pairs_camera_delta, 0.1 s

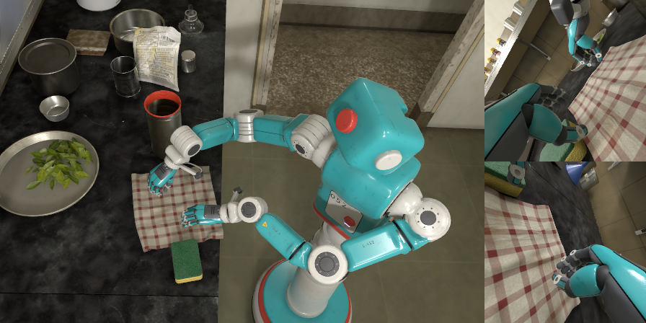R -206 76 1115, -12 56 82, -77 47 -43, 6, tips 10 24 80, 13 39 82, 2 40 82, -8 42 80, -18 43 72. L -117 142 1057, -53 46 72, 85 32 42, 41, tips 10 -5 82, 14 -56 82, 3 -56 83, -8 -56 81, -18 -57 72. Camera 1004, 7 -59 -80

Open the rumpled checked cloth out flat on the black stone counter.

R: position x=-8 y=+23 z=-13 rotation rx=+0.6 ry=-5.3 rz=-7.3 grip=+1 thumb thumb_x=+0 thumb_y=-3 thumb_z=+2 index index_x=+0 index_y=+1 index_z=+1 middle middle_x=+0 middle_y=+0 middle_z=+0 ring ring_x=+0 ring_y=+0 ring_z=+0 little little_x=+0 little_y=+0 little_z=+0 | L: position x=+0 y=+0 z=+0 grip=+1 thumb thumb_x=+0 thumb_y=+0 thumb_z=+0 index index_x=+0 index_y=+0 index_z=+0 middle middle_x=+0 middle_y=+0 middle_z=+0 ring ring_x=+0 ring_y=+0 ring_z=+0 little little_x=+0 little_y=+0 little_z=+0
